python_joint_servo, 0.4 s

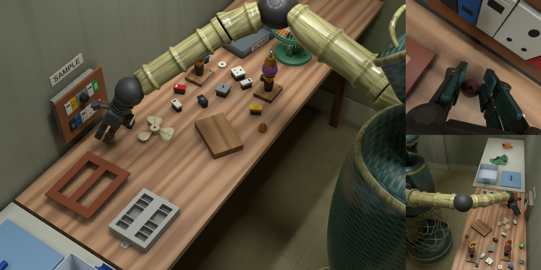R joints 105 10 55 77 91 44 50, 948 97 50, 44 16 -88, 34 -94 0, 32. Torso joints 530. Camera -86 901 1396, 42 -53 -73, -80 -60 -3
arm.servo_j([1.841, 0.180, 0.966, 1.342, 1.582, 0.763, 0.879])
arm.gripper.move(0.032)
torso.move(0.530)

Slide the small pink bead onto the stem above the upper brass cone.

arm.servo_j([1.968, 0.274, 0.950, 1.560, 1.549, 0.799, 1.019])
arm.gripper.move(0.026)
